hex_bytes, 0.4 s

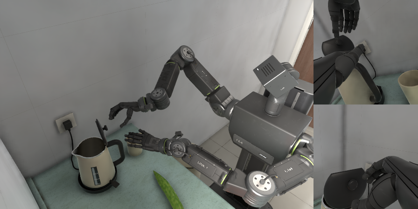R -163 611 687, -55 69 -46, -82 -35 45, 42, tips 13 12 105, 18 67 105, 3 67 105, -10 67 103, -23 69 92. L -60 743 679, -45 80 39, 83 54 -15, 24, tips 46 -87 62, 22 -118 85, 3 -129 86, -15 -122 82, -34 -103 72. Camera 923, 0 61 79, 100 0 0

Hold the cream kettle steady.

8018007FC8018007FF7A28008008008008008008008008008008008008008008007DD7F687E8008007FFB5380080080080080D807800800800800800800800800800
